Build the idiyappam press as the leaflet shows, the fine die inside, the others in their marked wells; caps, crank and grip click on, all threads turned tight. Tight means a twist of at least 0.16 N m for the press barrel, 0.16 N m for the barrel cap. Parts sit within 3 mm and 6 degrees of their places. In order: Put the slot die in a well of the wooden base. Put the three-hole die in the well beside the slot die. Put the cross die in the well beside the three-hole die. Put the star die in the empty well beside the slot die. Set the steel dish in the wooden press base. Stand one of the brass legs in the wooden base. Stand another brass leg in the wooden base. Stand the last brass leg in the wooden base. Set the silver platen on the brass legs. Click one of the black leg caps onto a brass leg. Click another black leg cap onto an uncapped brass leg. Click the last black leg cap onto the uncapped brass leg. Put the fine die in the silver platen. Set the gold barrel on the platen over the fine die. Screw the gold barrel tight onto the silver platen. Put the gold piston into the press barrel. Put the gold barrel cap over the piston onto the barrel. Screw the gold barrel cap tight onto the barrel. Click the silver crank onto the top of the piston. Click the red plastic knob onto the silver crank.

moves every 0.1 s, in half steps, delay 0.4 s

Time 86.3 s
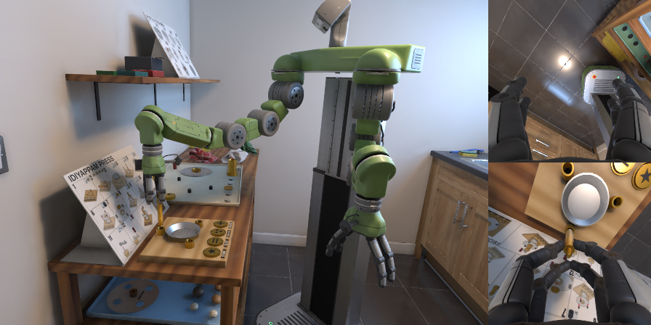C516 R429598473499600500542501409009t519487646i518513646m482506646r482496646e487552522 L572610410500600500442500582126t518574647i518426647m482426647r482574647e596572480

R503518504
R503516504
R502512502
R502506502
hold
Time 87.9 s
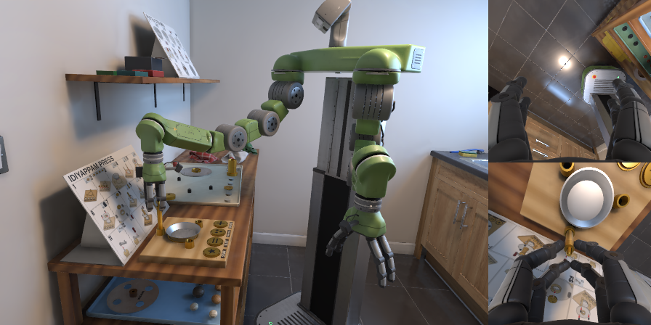C516 R429602473499600501542501409013t519485646i518515646m482508646r482493646e487555523 L572610410500600500442500582126t518574647i518426647m482426647r482574647e596572480

R506482618t500496500
R506488620r500496500
R506496618
R502502619
R494506618502500498500
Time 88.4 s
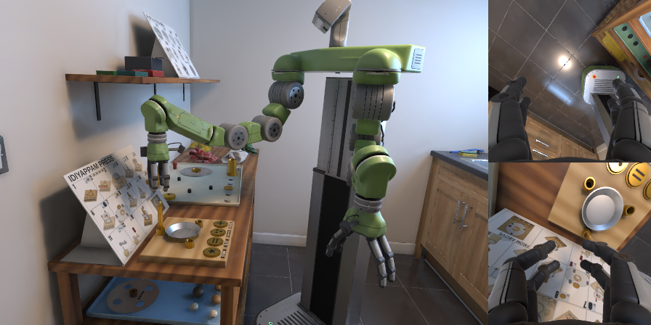C516 R428591487498600500542501409040t519471647i518527646m482525647r482475647e488555531 L572610410500600500442500582126t518574647i518426647m482426647r482574647e596572479

R488508617
R477510617
R471512614
R462512611
R455512606
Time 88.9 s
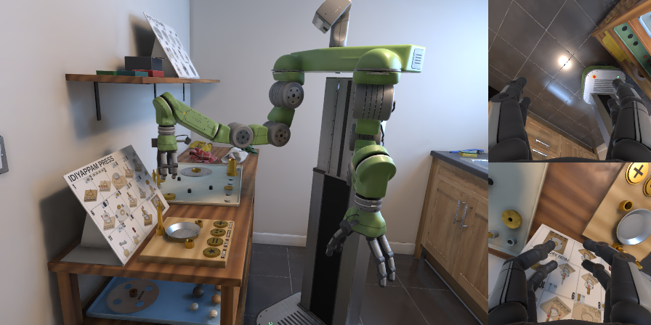C516 R428590521499600500542500409042t519471647i518529646m482529646r482472647e494557548 L572610411500600500442500582126t518574647i518426647m482426647r482574647e596572479

R447512601500498500500
R442514596
R433514593
R428514588
R429514578
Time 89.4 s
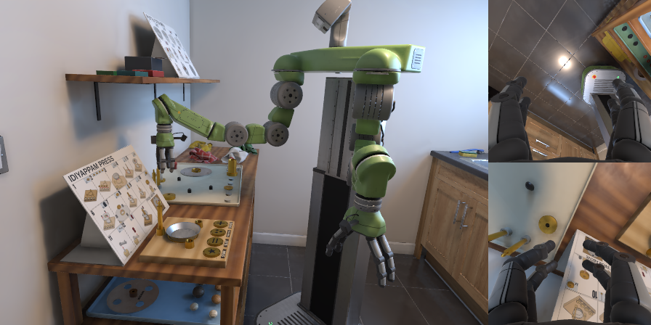C516 R418594549500600500543500410042t519471647i518529646m482529646r482471647e491558561 L572610411500600500442500582126t518574647i518426647m482426647r482574647e596572479

R433514565
R450510546
R468506527
R487502510
R498498500
